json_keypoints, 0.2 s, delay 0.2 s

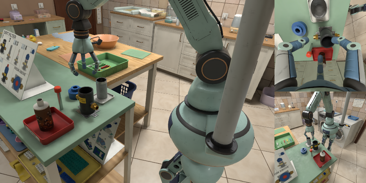R 512 33 1039, 0 1 -100, -62 79 1, 70, tips 0 -43 147, 37 21 146, -37 22 146. Base. Camera 52 662 1391, 26 -81 -52, -94 -34 5
{"arm": {"points": [511.4, 32.0, 1159.2, 539.5, -2.1, 1038.9, 484.2, 68.7, 1039.5], "thumb": [0.0, -43.0, 146.5], "index": [37.0, 21.1, 146.3], "middle": [-37.2, 21.7, 146.2]}, "base": [0.0, 0.0, 0.000]}

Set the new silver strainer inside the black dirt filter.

{"arm": {"points": [487.0, -43.4, 1137.0, 509.8, -82.2, 1017.0, 465.2, -3.8, 1017.0], "index": [37.3, 21.2, 146.3], "middle": [-37.5, 21.8, 146.2]}, "base": [-0.2, -0.1, 0.000]}
